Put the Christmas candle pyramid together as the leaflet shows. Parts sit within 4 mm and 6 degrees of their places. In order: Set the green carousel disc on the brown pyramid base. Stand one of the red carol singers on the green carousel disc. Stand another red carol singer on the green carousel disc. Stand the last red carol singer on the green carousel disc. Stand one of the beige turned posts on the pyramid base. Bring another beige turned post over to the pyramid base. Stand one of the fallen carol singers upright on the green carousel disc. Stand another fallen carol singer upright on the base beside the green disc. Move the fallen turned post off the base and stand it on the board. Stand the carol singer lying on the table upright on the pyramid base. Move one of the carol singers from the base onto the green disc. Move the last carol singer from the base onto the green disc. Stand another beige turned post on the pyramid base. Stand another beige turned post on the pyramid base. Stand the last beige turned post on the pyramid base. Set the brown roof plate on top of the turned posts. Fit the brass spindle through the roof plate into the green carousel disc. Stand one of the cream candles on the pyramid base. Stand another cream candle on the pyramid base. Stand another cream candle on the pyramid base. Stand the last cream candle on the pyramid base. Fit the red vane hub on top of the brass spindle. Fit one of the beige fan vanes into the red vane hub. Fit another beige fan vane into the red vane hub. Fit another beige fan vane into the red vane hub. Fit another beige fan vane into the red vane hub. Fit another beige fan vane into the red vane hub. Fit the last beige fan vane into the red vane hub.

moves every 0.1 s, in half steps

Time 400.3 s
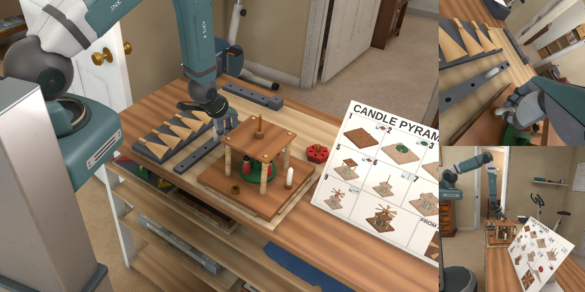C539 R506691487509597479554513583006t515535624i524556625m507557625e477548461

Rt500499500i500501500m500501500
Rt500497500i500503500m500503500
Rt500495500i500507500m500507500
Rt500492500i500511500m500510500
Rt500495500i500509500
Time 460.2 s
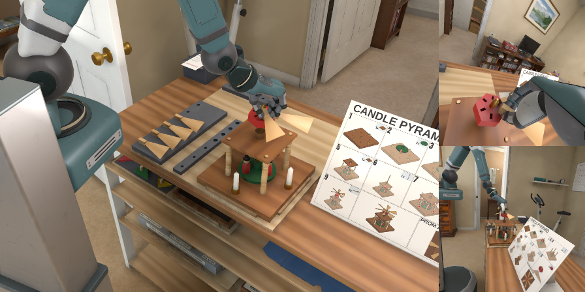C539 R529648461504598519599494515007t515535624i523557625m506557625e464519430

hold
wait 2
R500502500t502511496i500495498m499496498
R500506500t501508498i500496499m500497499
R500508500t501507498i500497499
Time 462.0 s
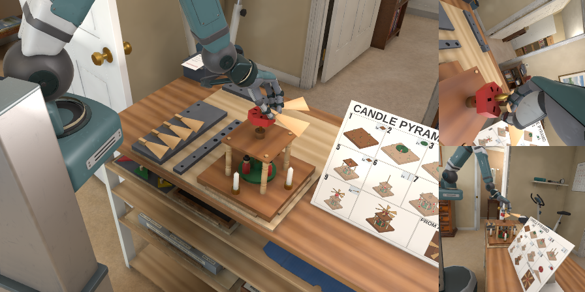C539 R534649465542588478556494583009t516533624i524558626m506557626e467522435

R496506510478468465500
R497506506487480476500
R499506501493490490500
R499506499497498497500
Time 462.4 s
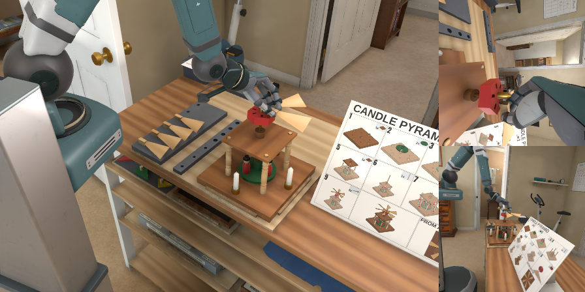C539 R535649467561576478540494591009t516533625i524558626m506557625e468524438

hold
hold
hold
hold
R500500500500500500500
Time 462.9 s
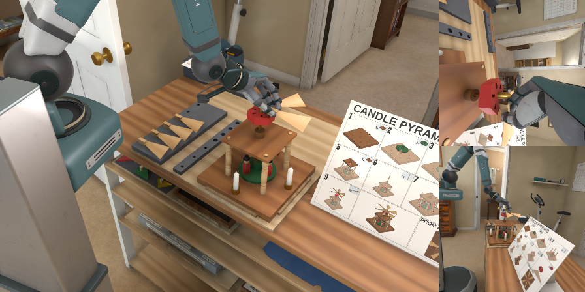C539 R534649467561576478540494591009t516533625i524558626m506557625e468524438

hold
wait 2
R500500500
hold
hold
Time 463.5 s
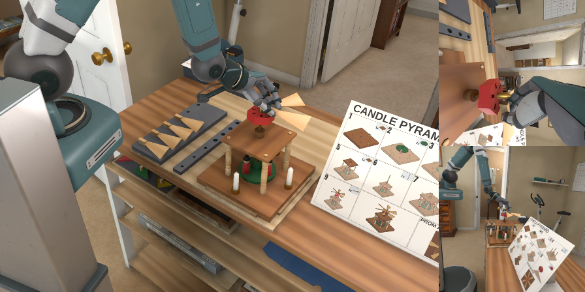C539 R534649467561576478540494591009t516533625i524558626m506557625e468524438

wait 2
R501502499t499501500i500499500m500501500
R501506496499500501500t499500500i500501500m500499500
Rt500498500i500502500m500502500
R500506497t500496500i500504500m500504500
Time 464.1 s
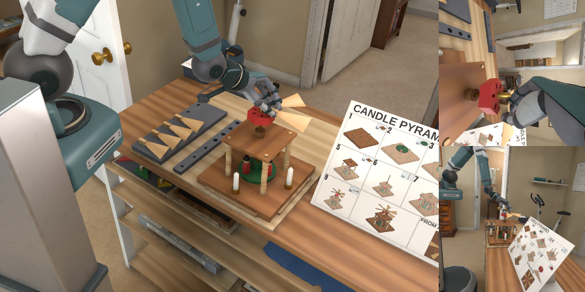C539 R534649467561576478540494591011t516532625i524559626m506557625e468524438

Ri500504500
Rt500498500m500503500
R500504497i501502500
hold
R500502497
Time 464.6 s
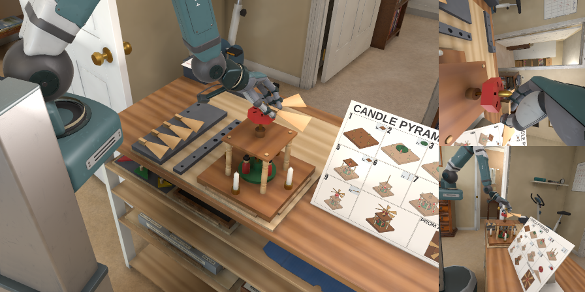C539 R534649467561576478540494591018t516529625i524563626m506562625e468524438

R500500497
hold
R501500499
hold
hold
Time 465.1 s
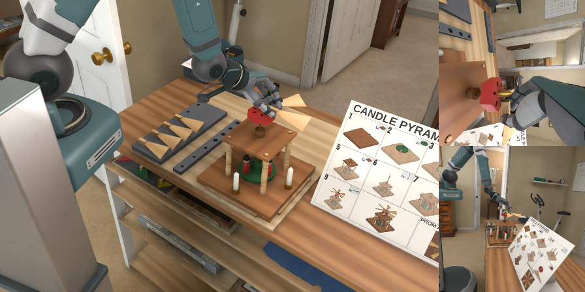C539 R534649467561576478540494591018t516529625i524563626m506562625e468524438

hold
R499500499
hold
Ri500499500
hold
R501496499
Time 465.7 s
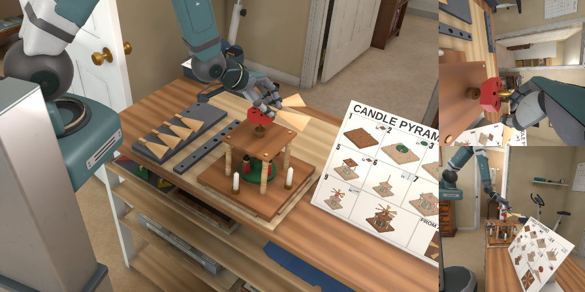C539 R534649467561576478540494591018t516529625i524563626m506562625e468524438

R501492499i499500499
R501480499
R500466500t500501500i500501500m500502500
R500466500
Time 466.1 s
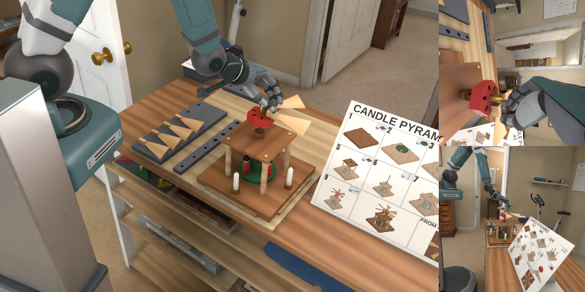C539 R534644467561576478540495591018t516530625i523563625m506562625e465521436

R500480500
hold
R503498500
hold
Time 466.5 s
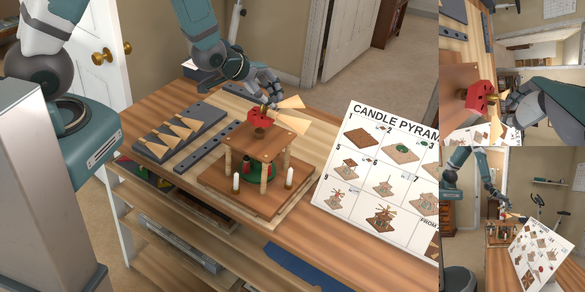C539 R534642467561576478540495591018t516530625i524563625m506564625e463520435

hold
hold
hold
R489498509503500503500t499498500i500502500m500502500
R474494519506500508500
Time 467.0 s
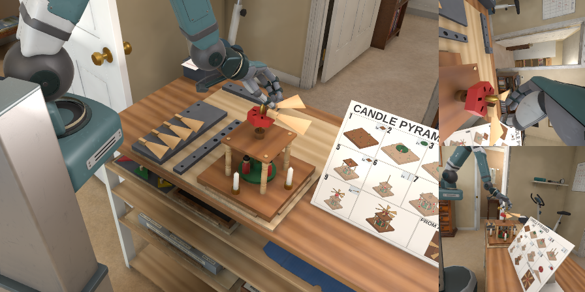C539 R533642468560577479540494591020t515529625i524564625m506564625e463519435

R453492535510500515500
R436496550515500519500t500499500
R427512566518502522500
R426528573521502525500
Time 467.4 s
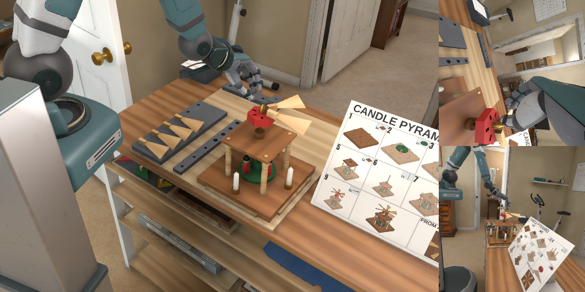C539 R520643479548587487542490590022t515528625i524565626m506565625e457517437

R429542579519502526500
R430548580518502525500
R432552578518502525500
R432554578516504524500
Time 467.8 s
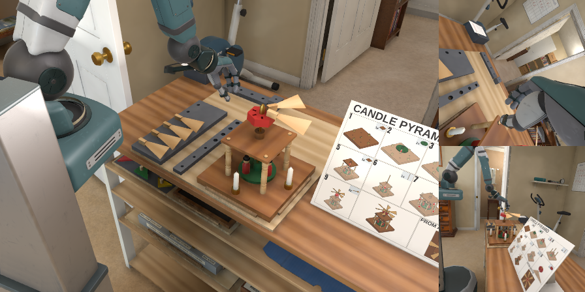C539 R506653495532595497546487588022t515528625i524565626m506565625e458522448

R433558577515504525500
R434560576515504525500
R434562576513506524500
R434562576513506524500
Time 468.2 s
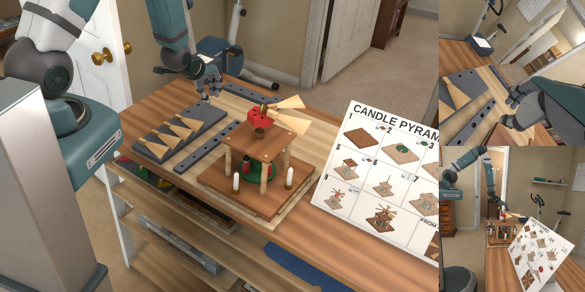C539 R492666510515599506552487585022t515528625i524565626m506565625e459531461

R434564573513506524500
R436566571512508525500
R436568568511508524500
R436568568511508524500
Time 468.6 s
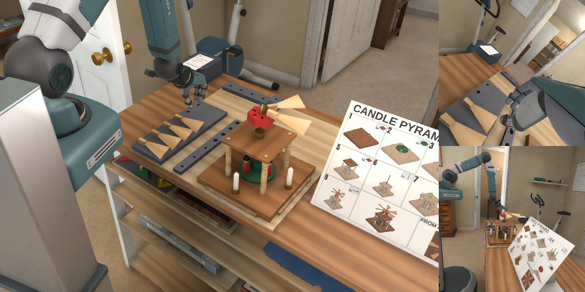C539 R479680524499599513558490581022t515528625i524565626m506565625e457543474

R438570565509510522500
R444572562509510522500
R453566549506508517500
R467558535505506513500
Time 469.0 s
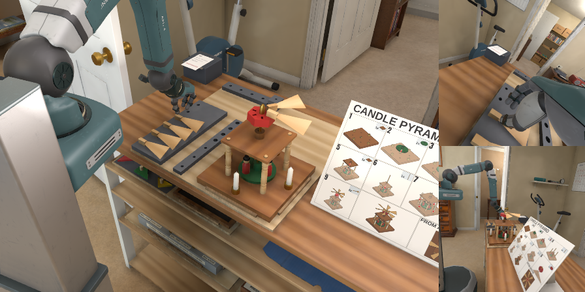C539 R468694536486597518564495576022t515528625i524565626m506565625e453557485

R482548519
R493542507
R497530500500500500500
R499520499
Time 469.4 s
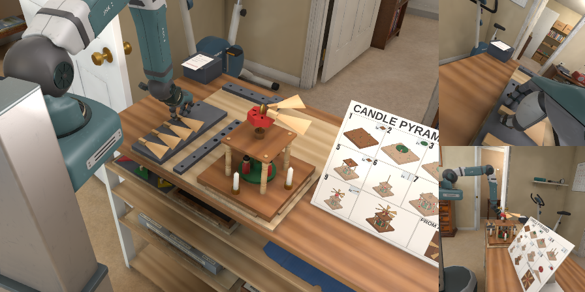C539 R466702538484597519565496576022t515528625i524565626m506565625e452566488

R500510500
hold
hold
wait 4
Rt500506500i500495500m500495500
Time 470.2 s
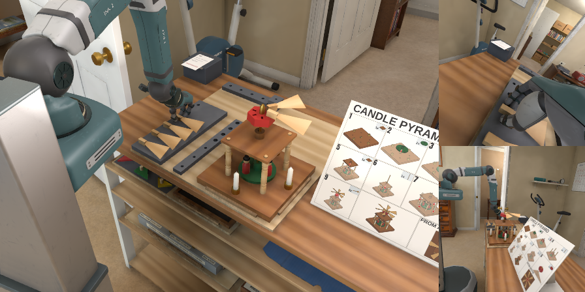C539 R466703538484597519565496576022t515528625i524565626m506565625e452567489

hold
Rt500506500i500494500m500495500
Rt500505500i500494500m500494500
Rt500505500i500494500m500495500
